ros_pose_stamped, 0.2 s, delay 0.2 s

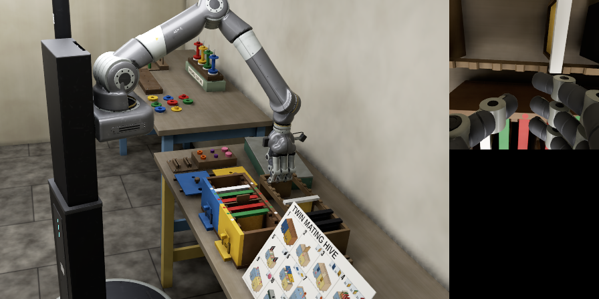R 553 -254 204, -1 0 -100, -17 -99 0, 14, tips 0 -20 176, 30 18 178, 0 17 178, -30 18 178. Base. Camera -470 -1529 1083, 48 76 -44, 86 -50 6
pose: {position: {x: 0.5525, y: -0.2544, z: 0.2038}, orientation: {x: 0.996, y: -0.085, z: -0.005, w: 0.001}}
gripper: {position: 0.0138}
thumb: {thumb_x: 0.0000, thumb_y: -0.0199, thumb_z: 0.1756}
index: {index_x: 0.0303, index_y: 0.0176, index_z: 0.1781}
middle: {middle_x: 0.0000, middle_y: 0.0172, middle_z: 0.1781}
ring: {ring_x: -0.0303, ring_y: 0.0175, ring_z: 0.1782}
base: {forward: 0.0000, left: 0.0000, turn_left: 0.000}

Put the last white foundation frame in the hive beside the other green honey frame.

pose: {position: {x: 0.6276, y: -0.3143, z: 0.1932}, orientation: {x: 0.996, y: -0.086, z: 0.000, w: 0.001}}
gripper: {position: 0.0142}
thumb: {thumb_x: 0.0000, thumb_y: -0.0200, thumb_z: 0.1756}
index: {index_x: 0.0303, index_y: 0.0171, index_z: 0.1779}
middle: {middle_x: 0.0000, middle_y: 0.0168, middle_z: 0.1777}
ring: {ring_x: -0.0303, ring_y: 0.0174, ring_z: 0.1783}
base: {forward: 0.0000, left: 0.0000, turn_left: 0.001}
